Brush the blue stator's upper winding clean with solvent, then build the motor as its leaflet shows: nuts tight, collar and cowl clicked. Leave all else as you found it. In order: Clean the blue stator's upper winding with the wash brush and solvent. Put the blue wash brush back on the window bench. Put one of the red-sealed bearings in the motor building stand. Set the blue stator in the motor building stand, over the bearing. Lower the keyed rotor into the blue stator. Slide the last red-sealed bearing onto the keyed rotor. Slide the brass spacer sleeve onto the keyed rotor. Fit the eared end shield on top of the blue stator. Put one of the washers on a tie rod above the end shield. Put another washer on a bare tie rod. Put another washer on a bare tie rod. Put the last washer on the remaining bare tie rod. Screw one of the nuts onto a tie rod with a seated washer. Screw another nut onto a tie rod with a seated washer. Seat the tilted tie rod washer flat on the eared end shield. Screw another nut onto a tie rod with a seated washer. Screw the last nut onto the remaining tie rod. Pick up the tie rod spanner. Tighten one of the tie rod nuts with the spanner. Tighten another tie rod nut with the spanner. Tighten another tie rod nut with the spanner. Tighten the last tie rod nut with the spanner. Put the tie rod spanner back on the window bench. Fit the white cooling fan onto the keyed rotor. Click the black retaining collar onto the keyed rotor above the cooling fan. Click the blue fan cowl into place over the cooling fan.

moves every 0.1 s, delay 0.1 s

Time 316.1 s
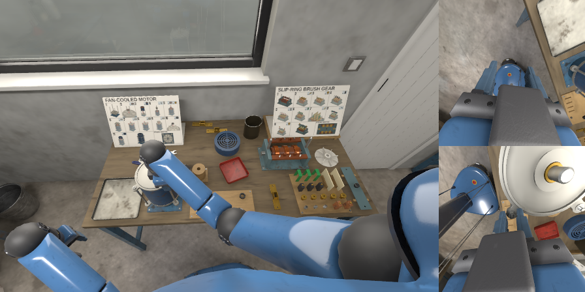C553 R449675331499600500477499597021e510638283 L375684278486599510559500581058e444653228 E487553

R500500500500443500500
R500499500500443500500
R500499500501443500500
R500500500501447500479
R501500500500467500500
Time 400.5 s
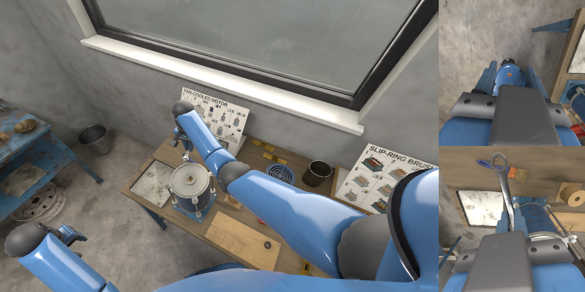C553 R468676377499600501595502468013e513621309 L375684278486599510559500581058e445653228 E487553

R524500485499537498500
R522500482499537498500
R520500479498537499500
R517500477498535499500
R514500476497533498500
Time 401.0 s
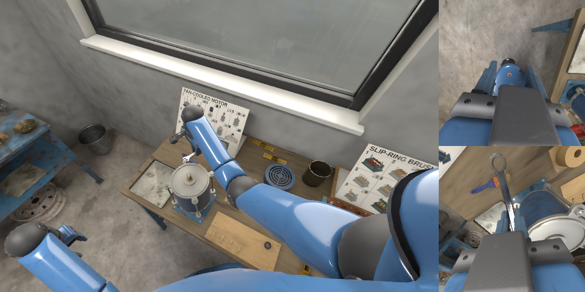C553 R476676370498600502557503418014e519630301 L375684278486599510559500581058e445653227 E487553

R511500478497528498500
R508500480497522499500
R506500484497514499500
R505500487
hold
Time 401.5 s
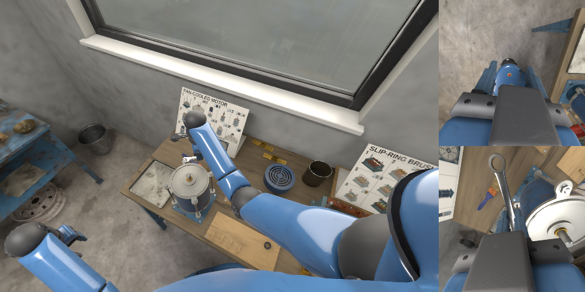C553 R479676365499600503521503402014e521635296 L375684277486599509559501581058e445653227 E487553

hold
R503500495497497498500
R502499500497491498500
R504499502499492498500
R506499503
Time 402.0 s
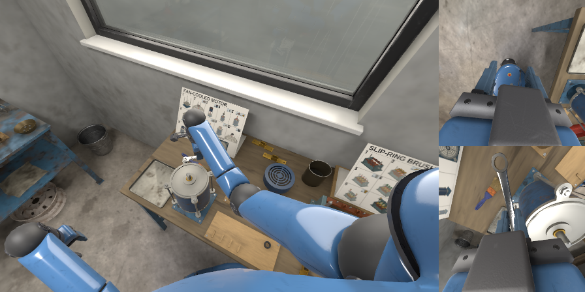C553 R479676367500600501528501404013e520633299 L375684278486599510559500581058e445653228 E487553

R510498503
R511496504
R511492504499495500500
R507487505499490500500
R501487506500479500500
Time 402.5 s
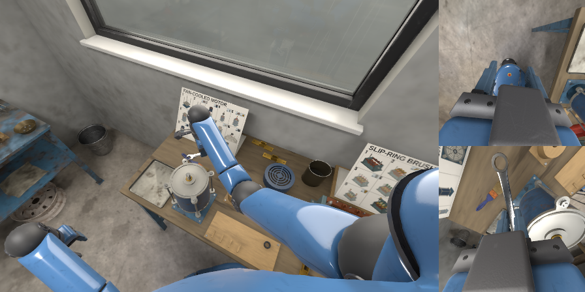C553 R483673369501600500534500406013e521633301 L375684278486599510559500581058e444653228 E487553

R496490507500469499500
R493493506500465499500
R491494506500464500500
R490495504500463500500
R490495503500463500500
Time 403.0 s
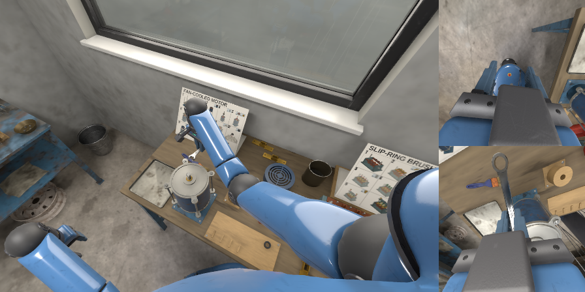C553 R480669373501600500582499442013e519629304 L375684278486599510559500581058e445653228 E487553

R489496502500463500500
R489497502499463500500
R488497502500464500500
R489497502500465500500
R491497502500470500500
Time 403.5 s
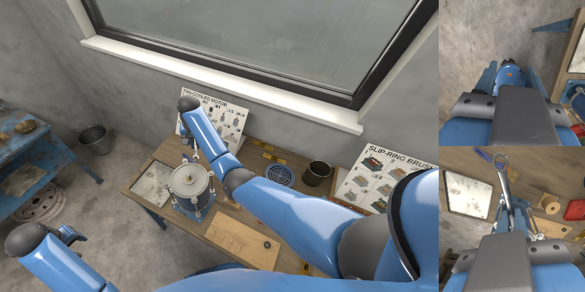C553 R474667374501600500600499509013e515625307 L375684278486599510559500581058e444653228 E487553

R493498502500478500500
R496499500500488500500
R499499500500496500500
hold
R501499500
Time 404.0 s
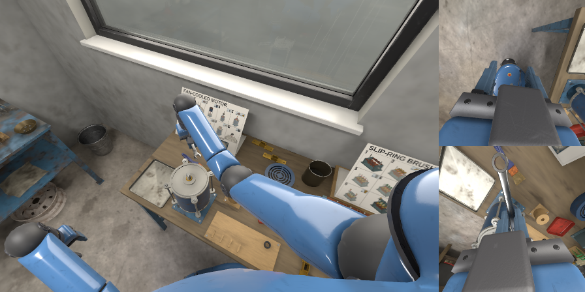C553 R471667375501600500593499537013e513623308 L375684278486599510559500581058e444653228 E487553

B499500500
B492496499
B480489499
B468483498
B460479497
B458478497
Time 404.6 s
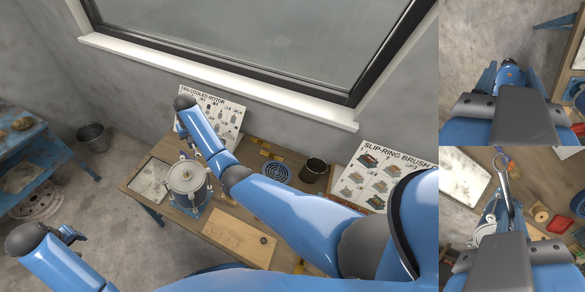C553 R472668374502600500593498536013e515622306 L376684277486599509559501581058e447653226 E487553

B462480498
B471485498
B485492499
hold
hold
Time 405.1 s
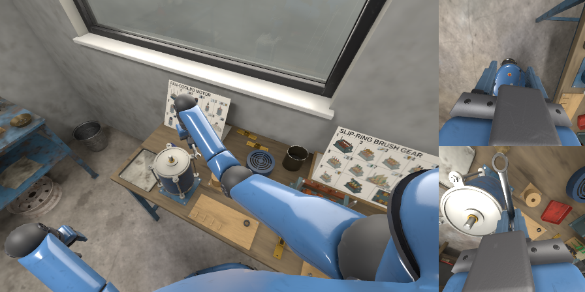C552 R470666376500600501593499536013e511623311 L374683279485598511559500581058e442653231 E487553

hold
hold
hold
hold
hold
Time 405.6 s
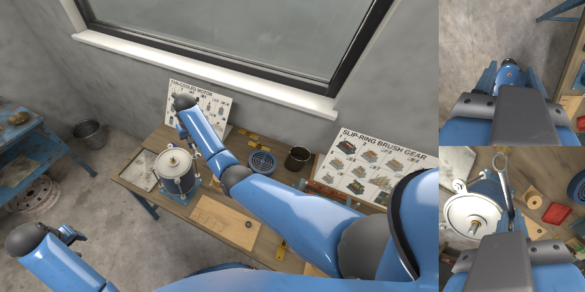C553 R471667375501600500593499536013e514623308 L375684278486599510559500581058e445653228 E487553

hold
hold
R497501503
R493502509
R488504516
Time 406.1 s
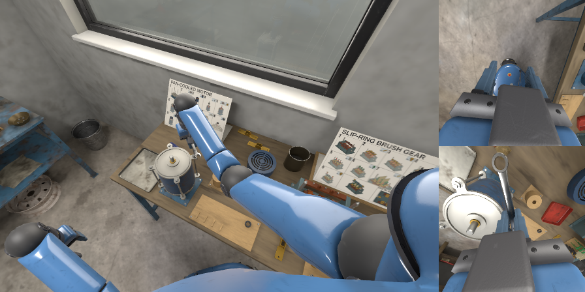C553 R471667375501600500593499536013e514622308 L375684278486599510559500581058e445653228 E487553

R484507521501499501500
R481510524501499502500
R484513518
R492513509500500500500
R497508503
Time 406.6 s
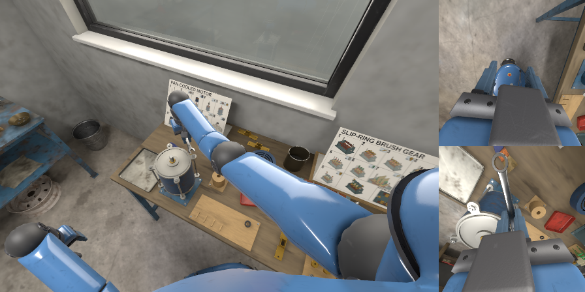C553 R463672386500600500593500537013e506605318 L375684278486598510559500581058e444653228 E487553

hold
R501499499
hold
hold
hold
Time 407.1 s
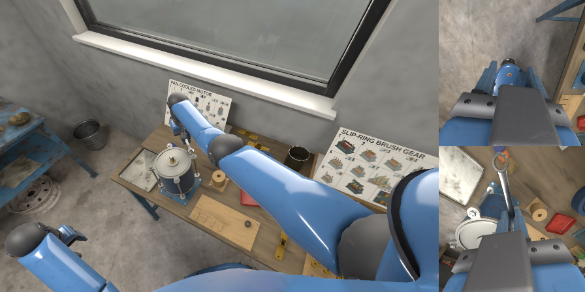C552 R462674386500600500593500537013e505602320 L375683278486598510559500581058e444653229 E487553

R500501500499500500500
R501502498
R502503497
R502503496
R502502497
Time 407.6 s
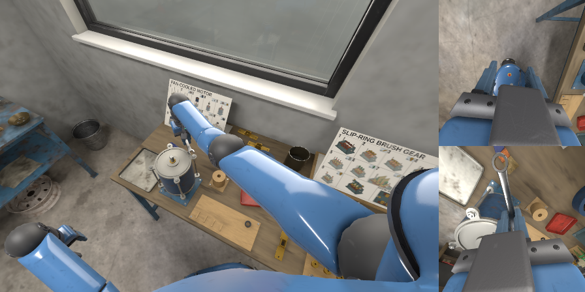C553 R463675386500600500593500537013e505602320 L375684278486599510559500581058e444653228 E487553

R503502497500501500500
R504501498500504500500
R505500499500505500500
R506500498500505500500
R507500497500505500500
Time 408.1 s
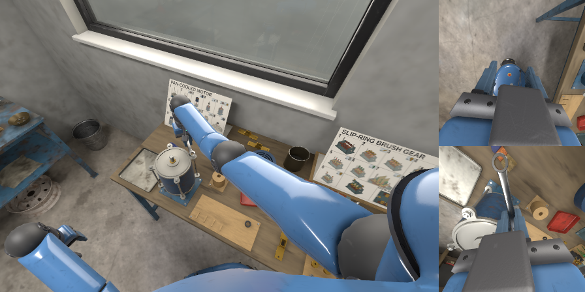C553 R464676385500600500594500533013e507607318 L375684278486599510559500581058e444653228 E487553

R507500495499505500500
R507500494499503499500
R507500492499502499500
R507501491
R501498498500499500500
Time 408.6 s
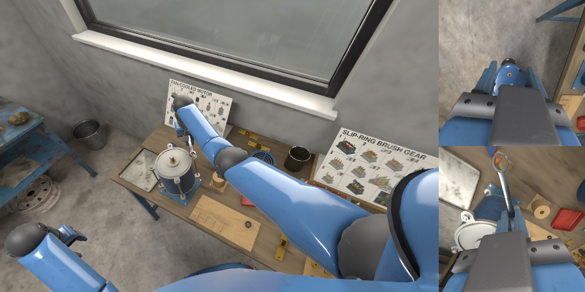C553 R467676384499600501597501525013e510612315 L375684278486599510559501581058e445653227 E487553

hold
hold
hold
hold
R502499497
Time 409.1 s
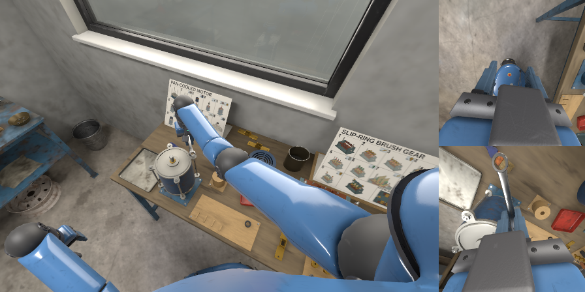C553 R466675385498600502597502525013e509612316 L375684278486599510559500581058e444653228 E487553

R501499496499498499500
R499500495498493498500
R500501494497493497500
R508500496497506498500
R516500498498518498500
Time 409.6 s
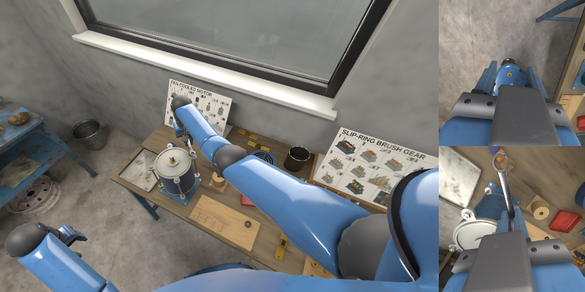C553 R465676385500600501595500531013e508609317 L375684278486599510559500581058e445653228 E487553

R517499497498519499500
R513499495498513499500
R509499494499506498500
hold
R503500493498499499500
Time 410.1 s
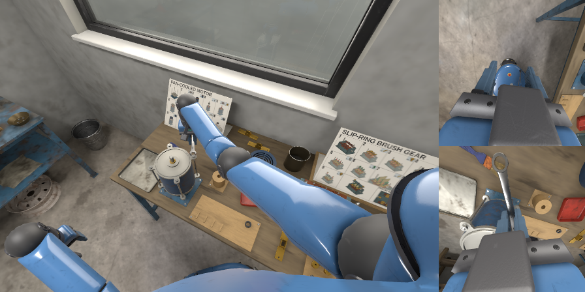C553 R470676385500600501600500504013e511612316 L375684278486599510559501581058e445653227 E487553

hold
hold
R507500493498505499500
R511500494498510499500
R511500493498512499500
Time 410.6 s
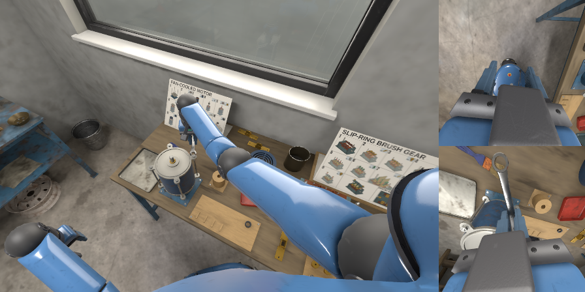C553 R471676385500600501600500500013e512613315 L375684278486599510559501581058e445653227 E487553

R511500493498511498500
R507500493498507499500
R504500493
hold
hold
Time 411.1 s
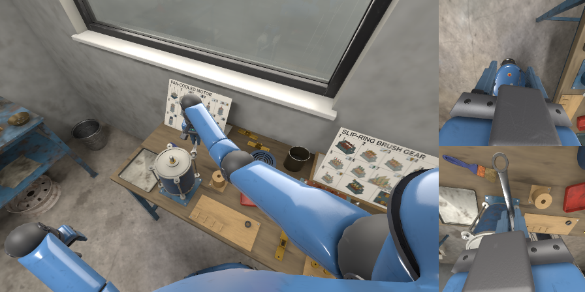C553 R474676386500600500598500482013e514615315 L375684278486599510559501581058e444653228 E487553

R505500493498504499500
R509500493498510499500
R510499494499512499500
R509499493499511499500
R506500494499507499500
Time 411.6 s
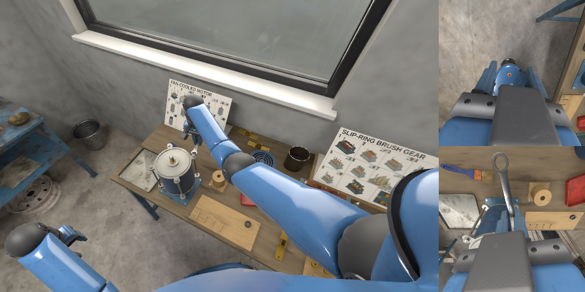C553 R477676385500600500595500469013e515617314 L375684278486599510559500581058e444653228 E487553

hold
R501500495
hold
hold
R504500494499504500500
R508500492499510499500
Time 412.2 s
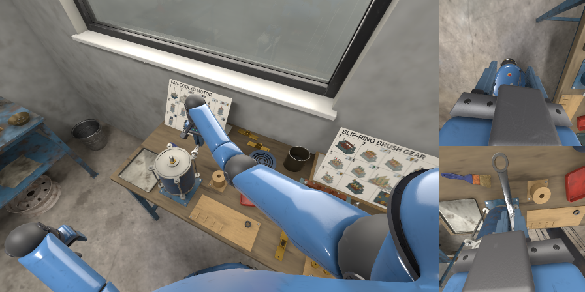C553 R478676384501600500593499462013e516618314 L375684278486599510559500581058e444653228 E487553

R509500491499513499500
R508500491499511499500
R505500493499506499500
hold
hold
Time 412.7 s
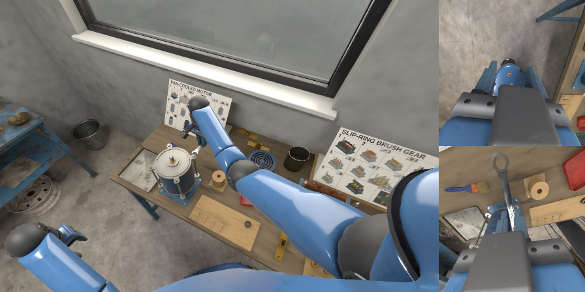C553 R481676383501600500583500444013e518622312 L375684278486599510559501581058e444653228 E487553

hold
R503500493498504500500
R506500491499510500500
R507500490499513499500
R507500491499512499500
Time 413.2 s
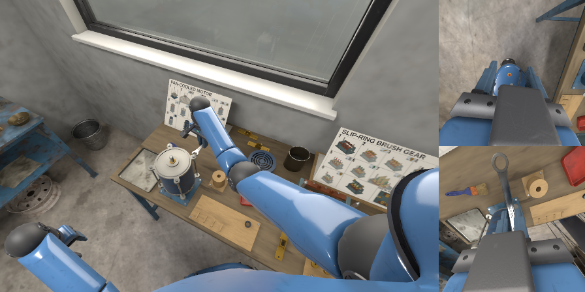C553 R483676381500600499578499437013e519623310 L375684278486599510559501581058e444653228 E487553

R505500495
R503500498499501499500
hold
hold
hold
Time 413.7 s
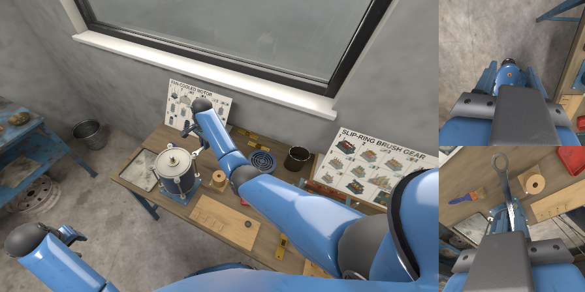C553 R484676380500600499570499429013e520625310 L375684278486599510559500581058e445653228 E487553

R500499499500495499500
R498500499500491499500
R499500497
R501500494500500500500
R504500493500504500500
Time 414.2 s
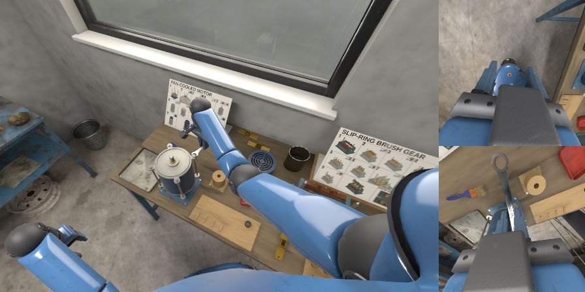C553 R483676380501600499574499433013e520625310 L375684278486599510559500581058e445653228 E487553

R506500494500506499500
R506500495499507499500
R505500495499506499500
R504499497499501498500
R502499499499496498500
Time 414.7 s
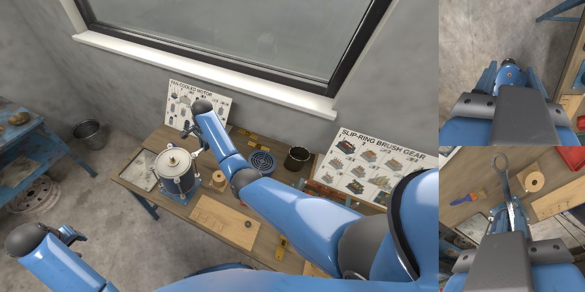C553 R484676378500600499566500425013e521627308 L375684278486599510559500581058e445653228 E487553

R501500499499495499500
hold
R503500498
hold
hold
R506500495500506499500
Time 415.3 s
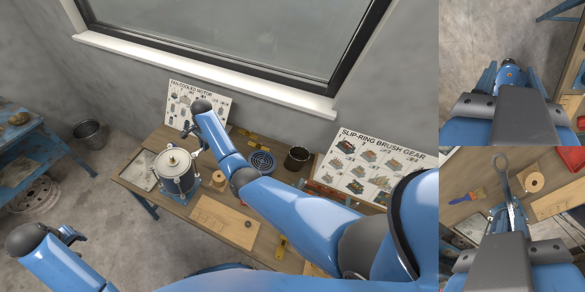C553 R484676378500600499568499427013e521626308 L375684278486599510559500581058e445653228 E487553

R509500491501515499500
R512500486501524499500
R513500481500531499500
R512500477499535499500
R509500475499535499500
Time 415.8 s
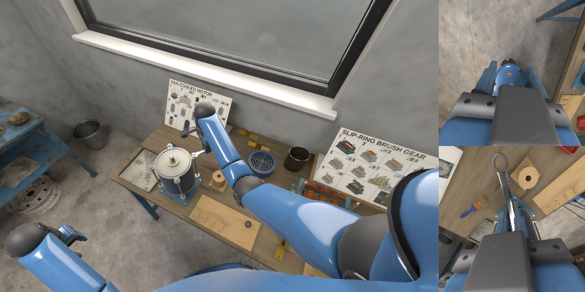C553 R487676374500600501540501408013e524632303 L375684278486599510559500581058e445653228 E487553

R506500474498535499500
R503500473498536499500
R499500473498536499500
R496500473498536499500
R493500474498535499500
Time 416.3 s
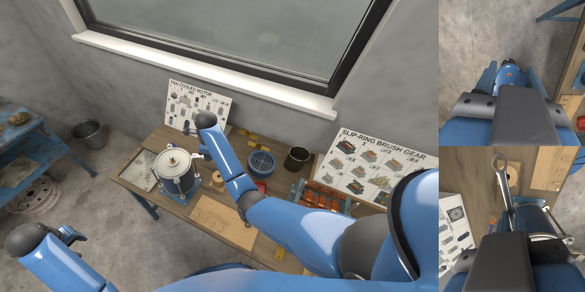C553 R488676363500600502475502403013e526638294 L375684278486599510559501581058e444653227 E487553

R491500476497532499500
R491499480497527500500
R491500483497521500500
R493500487498513500500
hold
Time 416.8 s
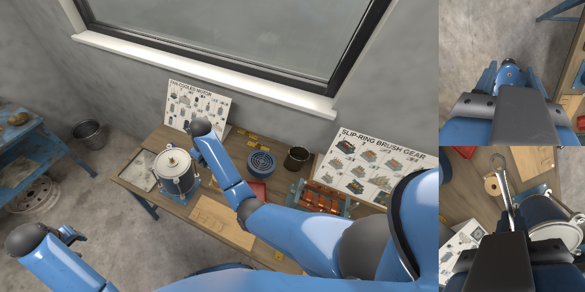C553 R484676355501600502432502427014e525640289 L375684278486599509559501581058e444653227 E487553

hold
R500499495497496500500
R504499499496490500500
R506498498497491500500
R507499495
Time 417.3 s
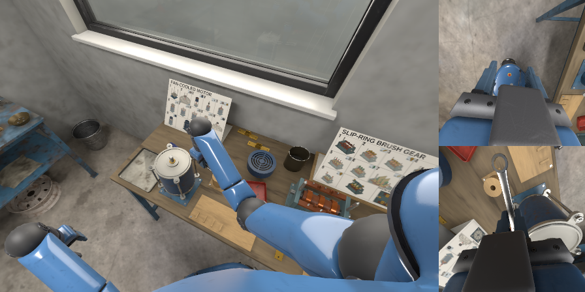C553 R485676356501600500434500425013e525640291 L375684278486599510559501581058e444653228 E487553

R508499494
R509497494500498501500
R508493496503495502500
R505488501505492503500
R500488510505481502500
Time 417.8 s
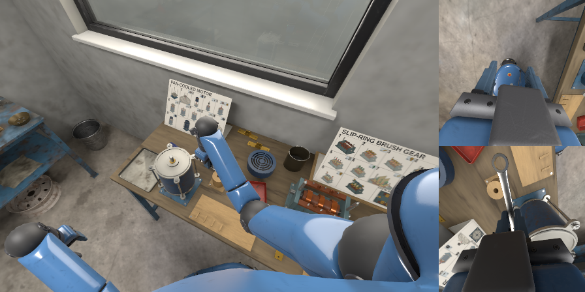C553 R489674355499600501439501421013e528642289 L375684278486599510559500581058e444653228 E487553

R495490518505469500500
R491492523504463499500
R489494525502462498500
R488495524501461497500
R487496522500461497500
